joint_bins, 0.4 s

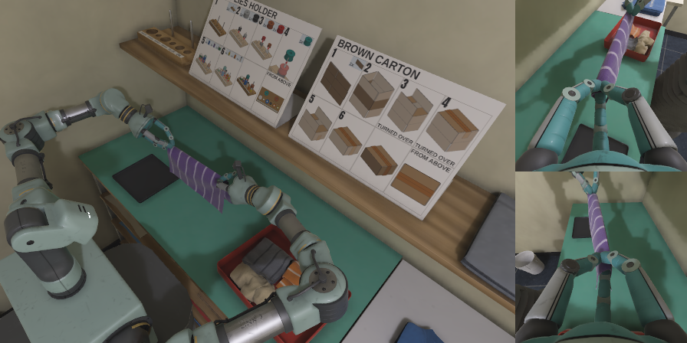R joints 103 27 -105 99 -37 25 -121, 508 107 265, 4 91 -41, 86 -24 -45, 0, tips 0 -5 147, 6 2 147, -3 9 147. L joints 108 82 -102 94 -55 73 -145, 486 364 265, 36 -79 -50, -68 -59 44, 0, tips 0 5 148, 6 -3 148, -8 -6 148. Torso joints 294. Base. Camera 47 -437 1043, 53 46 -71, 70 -71 6

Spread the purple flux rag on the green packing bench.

128 128 128 128 128 128 128 73 128 128 128 128 128 128 128 128 128 128 128 128 128 128 128 128 77 128 128 128 128 128 128 128 128 128 128 128 128 128
